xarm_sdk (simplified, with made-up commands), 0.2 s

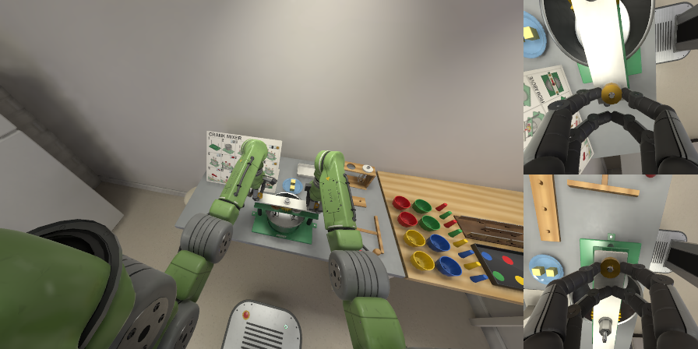R 540 -108 185, 0 0 -100, -99 -11 0, 22, tips 19 -19 146, 18 19 146, -18 7 142, -18 -5 142. L 545 141 184, 0 0 -100, -98 20 0, 22, tips 19 20 146, 18 -19 146, -18 -5 141, -18 7 142. Base. Camera 110 17 832, 64 14 -75, 22 -98 0
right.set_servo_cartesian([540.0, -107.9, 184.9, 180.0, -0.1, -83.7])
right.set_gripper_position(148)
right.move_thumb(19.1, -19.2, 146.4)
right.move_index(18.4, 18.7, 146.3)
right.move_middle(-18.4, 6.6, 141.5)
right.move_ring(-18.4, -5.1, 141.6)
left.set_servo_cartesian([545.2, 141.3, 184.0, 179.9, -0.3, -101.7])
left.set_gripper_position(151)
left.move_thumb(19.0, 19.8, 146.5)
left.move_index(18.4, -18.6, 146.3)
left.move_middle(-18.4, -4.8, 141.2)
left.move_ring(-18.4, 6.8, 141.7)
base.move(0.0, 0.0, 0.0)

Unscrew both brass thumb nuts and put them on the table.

right.set_servo_cartesian([532.5, -110.7, 185.3, 179.9, -0.1, -56.2])
right.set_gripper_position(48)
right.move_thumb(18.9, -2.8, 140.1)
right.move_index(18.4, -5.0, 136.2)
right.move_middle(-18.4, -1.7, 137.6)
right.move_ring(-18.4, 2.5, 137.3)
left.set_servo_cartesian([537.3, 140.4, 184.4, 179.8, -0.3, -74.2])
left.set_gripper_position(50)
left.move_thumb(19.0, 2.6, 139.4)
left.move_index(18.4, 3.2, 137.3)
left.move_middle(-18.4, 2.4, 137.2)
left.move_ring(-18.4, -1.8, 137.7)
base.move(0.0, 0.1, 0.0)
